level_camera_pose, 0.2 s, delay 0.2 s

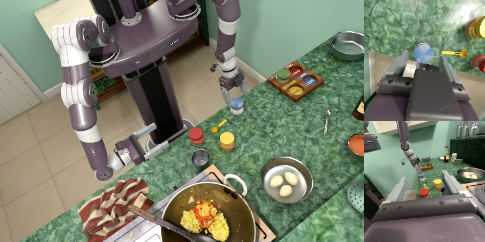R -218 813 544, 85 1 53, 53 0 -85, 86. L 83 955 808, 16 96 -21, -78 0 -62, 82. Base. Camera 1050, -13 80 59, 99 16 0
R445703386585501553553500415086 L521739452516596479422500438082 B500500500

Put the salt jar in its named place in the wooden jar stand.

L521743452516596479421500438082
